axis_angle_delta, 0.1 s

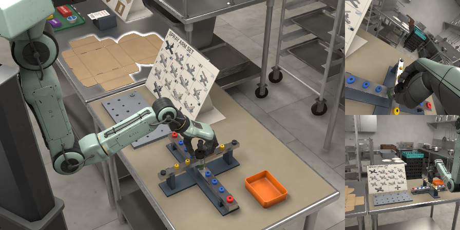R 446 -295 125, 0 0 -100, 70 -71 0, 28, tips 20 31 148, 31 78 150, 8 79 150, -14 51 67. Base. Camera -636 -864 1265, 66 42 -62, 50 -86 -4

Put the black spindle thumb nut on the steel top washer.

position: -0.1 -0.1 -0.1; rotation: -0.01 -0.02 -1.00 14.8; gripper: 1.4; thumb: 0.1 1.8 -0.5; index: -0.2 -0.9 -0.2; middle: 0.0 -0.9 -0.3; ring: 0.0 0.0 0.0
base: 0.0 0.0 0.0
